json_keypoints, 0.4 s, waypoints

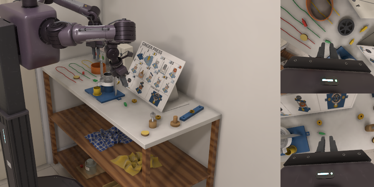R 433 -229 152, 34 -6 -94, -17 -99 0, 14. L 551 206 149, -1 0 -100, 53 -85 -1, 14. Base. Camera -760 -1754 1040, 58 68 -44, 76 -65 0
{"right": {"points": [391.9, -222.5, 265.1, 435.5, -212.9, 152.5, 429.9, -246.0, 152.5]}, "left": {"points": [551.9, 206.1, 268.5, 560.3, 191.9, 148.4, 541.9, 221.0, 148.6]}, "base": [0.0, 0.0, 0.000]}

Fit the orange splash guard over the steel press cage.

{"right": {"points": [391.8, -222.2, 265.2, 435.5, -212.7, 152.6, 429.9, -245.7, 152.6]}, "left": {"points": [594.9, 341.6, 200.8, 605.5, 327.5, 80.8, 583.5, 354.1, 80.7]}}
